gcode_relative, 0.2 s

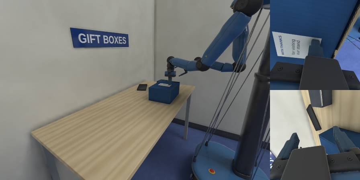R 525 -262 221, 85 -6 -53, -53 4 -85, 90. L 532 -26 139, 0 0 -100, -100 -2 0, 0. Base. Camera 156 1139 471, 53 -79 -31, -83 -55 -4

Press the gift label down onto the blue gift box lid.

T2 G91 G1 X2.0 Y-0.1 Z5.0
